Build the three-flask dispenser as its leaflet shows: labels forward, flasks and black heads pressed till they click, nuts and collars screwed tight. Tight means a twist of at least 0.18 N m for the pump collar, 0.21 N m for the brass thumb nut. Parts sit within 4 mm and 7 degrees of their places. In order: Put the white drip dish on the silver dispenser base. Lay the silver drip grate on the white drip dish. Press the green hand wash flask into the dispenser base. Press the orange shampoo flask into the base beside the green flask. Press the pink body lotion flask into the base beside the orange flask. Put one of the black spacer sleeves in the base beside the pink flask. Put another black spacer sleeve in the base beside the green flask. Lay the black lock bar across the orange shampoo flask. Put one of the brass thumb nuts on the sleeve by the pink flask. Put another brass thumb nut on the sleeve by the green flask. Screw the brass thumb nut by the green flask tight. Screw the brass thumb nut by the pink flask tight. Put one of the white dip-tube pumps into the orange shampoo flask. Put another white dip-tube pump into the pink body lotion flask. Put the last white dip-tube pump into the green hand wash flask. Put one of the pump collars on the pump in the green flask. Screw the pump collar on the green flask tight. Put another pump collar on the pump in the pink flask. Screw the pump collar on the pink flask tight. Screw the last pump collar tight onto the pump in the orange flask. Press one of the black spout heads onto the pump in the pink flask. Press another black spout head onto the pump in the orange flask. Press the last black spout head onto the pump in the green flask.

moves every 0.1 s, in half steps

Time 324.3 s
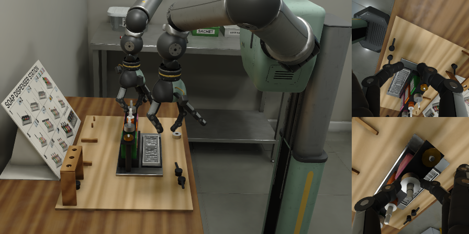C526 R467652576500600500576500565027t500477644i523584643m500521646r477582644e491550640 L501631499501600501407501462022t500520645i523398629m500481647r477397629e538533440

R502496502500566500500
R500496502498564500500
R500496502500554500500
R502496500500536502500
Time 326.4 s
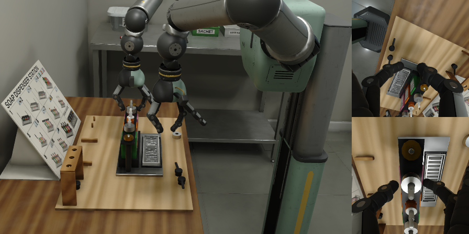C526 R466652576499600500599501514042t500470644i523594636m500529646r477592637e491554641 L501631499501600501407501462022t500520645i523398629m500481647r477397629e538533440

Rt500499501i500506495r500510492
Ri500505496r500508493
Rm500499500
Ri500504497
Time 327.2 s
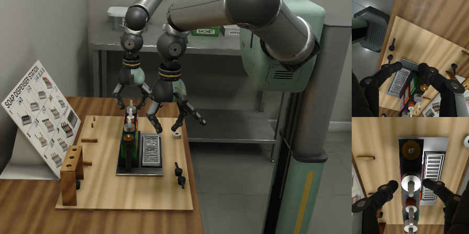C526 R466649576499600500599501514042t500469645i523601631m500529646r477603629e491552641 L501631499501600501407501462030t500524645i523398629m500477647r477397629e538533440

R505446509i500503497e514448502 Lt500509500
R507430521i500501499 Lm500495500
R512424542e527446538
R516430569i500502498e538440556 L505496509500498500500
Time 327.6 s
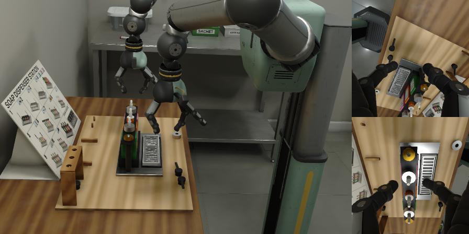C526 R468635582499600500599501514042t500469645i523601631m500529646r477603629e496540645 L501631499501600501408501462043t500531645i523398629m500471647r477397629e538533440

R523450594e546458577 L505498519500494500500
R527472609e546484591 L507498539500488502500
R528488613i500503497e547500594 L507498564500482502500
R527496609e548508588 L510498586499476504500
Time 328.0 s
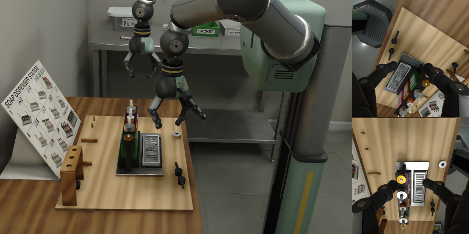C526 R473629605499600500599501514042t500469645i523601631m500529646r477603629e506534665 L503631509500600501412500452044t500532645i523398629m500470647r477397629e533531445

R523500596e546512573 L512498603501468504500
R518500571e537510554 L512502611503464505500
R514500546e524506532 L514510615503464505500
R509498523 L514524613503466505500
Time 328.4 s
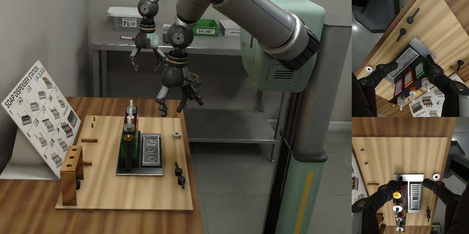C526 R476630619499600500599501514042t500469645i523601631m500529646r477603629e515537678 L505633533496600501427498431044t500532645i523398629m500470647r477397629e519526464

L515542609503464505500
L512560611505464505500e429534627
L512574613505464505500e436546634
L514582613505464505500
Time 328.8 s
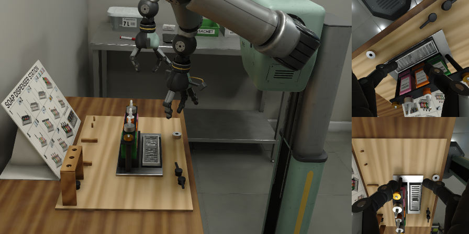C526 R477630620499600500599501514042t500469645i523601631m500529646r477603629e516536679 L508647558494600501448498414044t500532645i523398629m500470647r477397629e504533492

L515580609505464505500
L514582611505464507500
L511580607505466507500e490576624
L512576599505468505500e501574609
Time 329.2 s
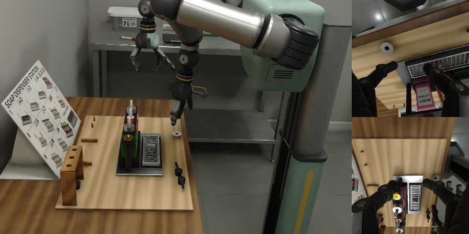C526 R477630620499600500599501514042t500469645i523601631m500529646r477603629e516536679 L511665583491600502473499404044t500532645i523398629m500470647r477397629e498549521

L510566588505470505500e504582585
L507548564505478505500e503574551
L507532539504486503500e504560531
L503516519e501536510
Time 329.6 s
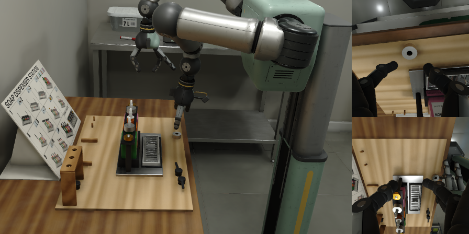C526 R477630620499600500599501514042t500469645i523601631m500529646r477603629e516536679 L513674596489599502487501401044t500532645i523398629m500470647r477397629e499564535

L501506504502498500500e500518502
Le499506496
hold
hold
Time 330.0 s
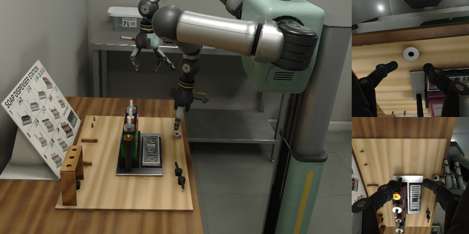C526 R477630620499600500599501514042t500469645i523601631m500529646r477603629e516537679 L513675596489599503488502401044t500532645i523398629m500470647r477397629e499566535

L500506498
L503518496
L503528496e498536500
L502534498e499548496
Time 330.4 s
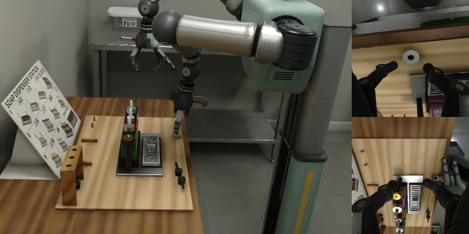C526 R477630620499600500599501514042t500469645i523601631m500529646r477603629e516537679 L513679596489599503488501401044t500532645i523398629m500470647r477397629e499570535

L503538496e500544498
L503534496500500502500t500498500m500502500e502530502
L500522498t500495500m500506500
L502512498t500495500
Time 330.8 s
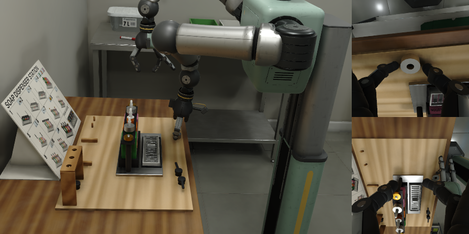C526 R477630620499600500599501514042t500469645i523601631m500529646r477603629e516537679 L512686596488599503488501401038t500529645i523398629m500474647r477397629e499577535

L502506498t500495500m500506500
Lt500498500m500501500
Lt500495499i500501500m500508498r500501501
L502498498t500489497i500503503m500517494r500505504
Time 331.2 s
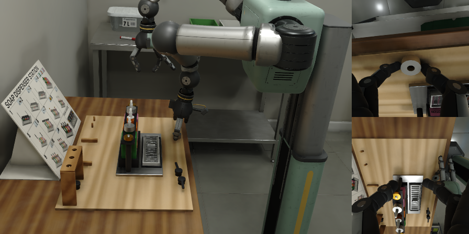C526 R477630620499600500599501514042t500469645i523601631m500529646r477603629e516537679 L513686596488599503488501401031t500526645i523399630m500478647r477398630e499577535

Lt500484494i500506505m500525490r500506505
R502498498 Li500506505m500523491r500506505
Lt500484495i500506505m500523491r500506505
Li500506505m500524491r500506505
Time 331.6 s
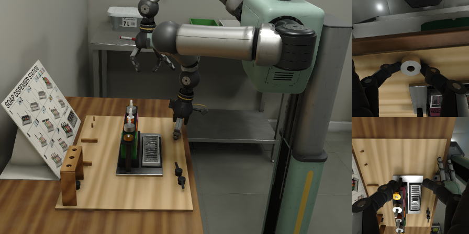C526 R477630620499600500599501514042t500469645i523601631m500529646r477603629e516537679 L513686596488599503488501401028t500525644i523405635m500479646r477405636e499577535

Li500507505r500507505
L503498496
hold
Li500503502r500503502
hold
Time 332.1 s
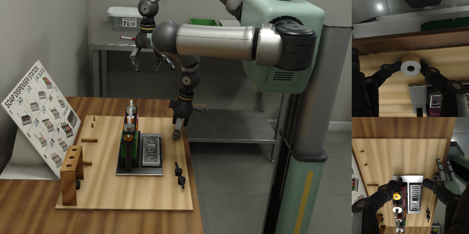C526 R477630620499600500599501514042t500469645i523601631m500529646r477603629e516537679 L513686596488599503488501401028t500525644i523412640m500479646r477412641e499577535

hold
L500490498
L501476496
L495456491500502500500
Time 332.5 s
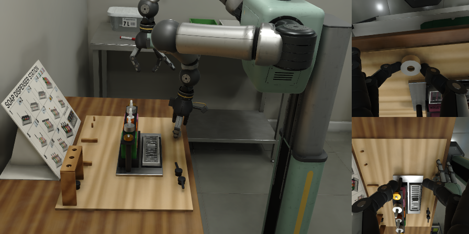C526 R477630620499600500599501514042t500469645i523601631m500529646r477603629e516537679 L512683595488599503488501401028t500524644i523413641m500479646r477413641e499576534

L486438484500506500500
L468420469500512500500
L452408455500518498500
L438402441500522498500e492420414
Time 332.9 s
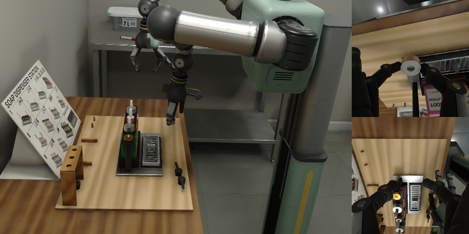C526 R477630620499600500599501514042t500469645i523601631m500529646r477603629e516537679 L504665588489599505477502403028t500524644i523413641m500479646r477413641e496564523

L427400433500526500500e499420405
L423400430500528500500e508428402
L423404428498528500500
L423408430498530500500
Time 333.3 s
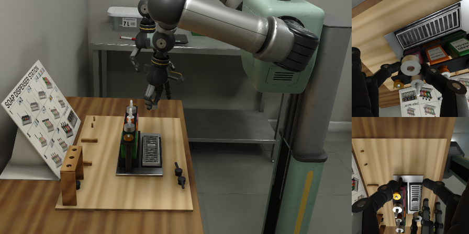C526 R477630620499600500599501514042t500469645i523601631m500529646r477603629e516537679 L486644573489599507457502410028t500524644i523413641m500479646r477413641e497548502

L425420433500528500500
L432438438500524500500
L449466448500520500500
L463498464500514500500
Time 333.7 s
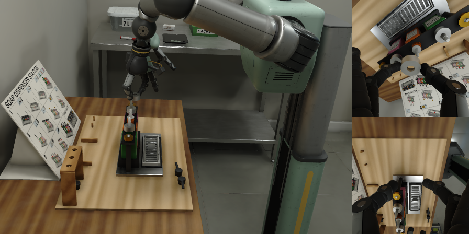C526 R477630620499600500599501514042t500469645i523601631m500529646r477603629e516537679 L472634561491599510442502419028t500524644i523413641m500479646r477413641e502541488

L477526479500508502500
L491532491498504502500
L499524496e495508505
L502512498
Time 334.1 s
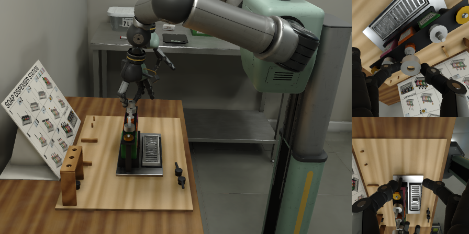C526 R477630620499600500599501514042t500469645i523601631m500529646r477603629e516537679 L470640559491599509440501420028t500524644i523413641m500479646r477413641e501543487

L504504499
hold
hold
L502502500502500500500
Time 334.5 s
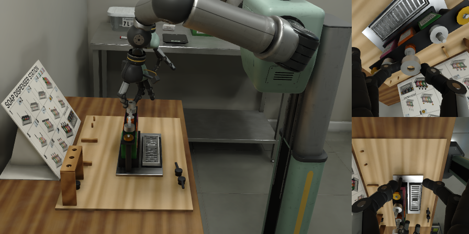C526 R477630620499600500599501514042t500469645i523601631m500529646r477603629e516537679 L470640560490599509440501420028t500524644i523413641m500479646r477413641e501543487

L502506500
L504514501
L504522499
L504524499
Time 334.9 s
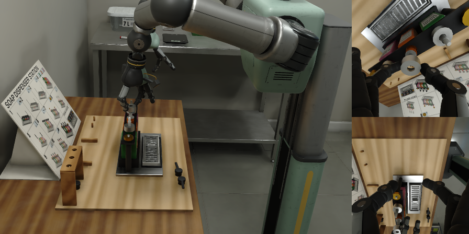C526 R477630620499600500599501514042t500469645i523601631m500529646r477603629e516537679 L470644560491599510440502420028t500524644i523413641m500479646r477413641e500546487

L502526498502500500500
L502526498
L502522498
L502516498500500500500
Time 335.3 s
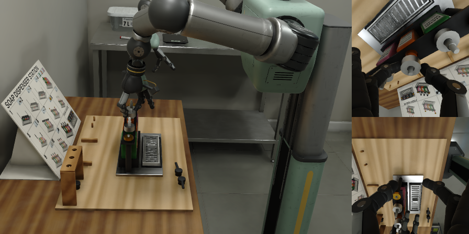C526 R477630620499600500599501514042t500469645i523601631m500529646r477603629e516537679 L470649560491599510440503420028t500524644i523413641m500479646r477413641e499549487

L502510498
L502504498
hold
hold
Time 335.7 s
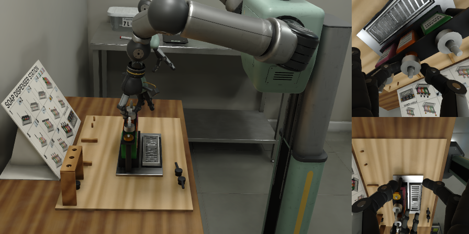C526 R477630620499600500599501514042t500469645i523601631m500529646r477603629e516537679 L470651560491599510440503420028t500525644i523413641m500479646r477413641e499550488

hold
L502500498
L503502496t500488497m500518494
L503500496t500496499m500506498
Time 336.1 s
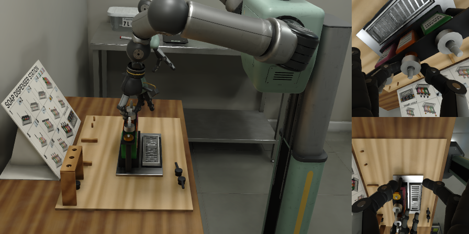C526 R477630620499600500599501514042t500469645i523601631m500529646r477603629e516537679 L470651560491599510440503420029t500525644i523413641m500478646r477413641e499551488

L503496496t500501500m500499500
L502496498497500495500
L502496498493500491500t500501500
L500496500491500491500t500501500m500500499
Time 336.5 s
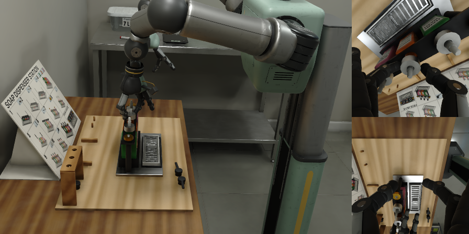C526 R477630620499600500599501514042t500469645i523601631m500529646r477603629e516537679 L470651560495600507440503420033t500526645i523413641m500476647r477413641e498550490

L500496500491500491500t500498500i500485488m500504499r500484488
L502498498493500491500t500492498i500488491m500513496r500488491
L502502498493500493500t500486496i500496497m500522493r500494496
Lt500484495i500507505m500524491r500504503
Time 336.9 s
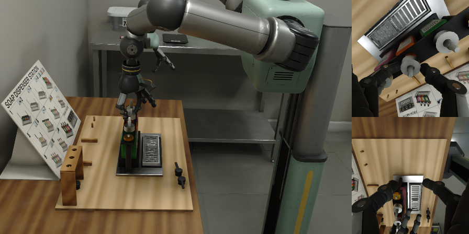C526 R477630620499600500599501514042t500469645i523601631m500529646r477603629e516537679 L470651560501600501440502420029t500525644i523404635m500478646r477403634e497550496

L503500496498500498500i500506505r500506505
L503500496i500507504r500507505
Li500506504r500506504
L503500496500508500500
